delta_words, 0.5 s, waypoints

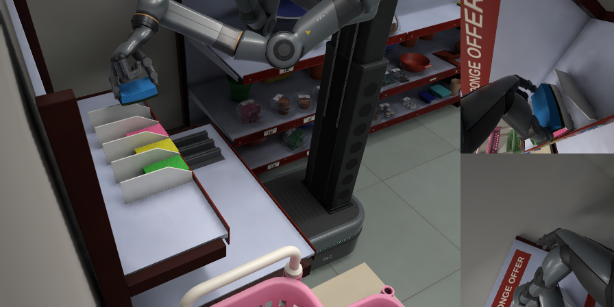R -184 344 1162, -33 -15 -93, -93 21 29, 96, tips 17 -13 122, 29 106 124, 6 107 125, -18 107 121. L -224 552 893, 26 87 -41, 78 6 63, 55, tips 17 1 123, 28 -97 125, 6 -44 74, -13 -41 65. Camera 898, 0 65 76, 100 0 0

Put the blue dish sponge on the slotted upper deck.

R right 1 tipaway 0 L left 8 down 20 near 2 tipleft 1 close 3t500498500i500502500m500500500r500500500
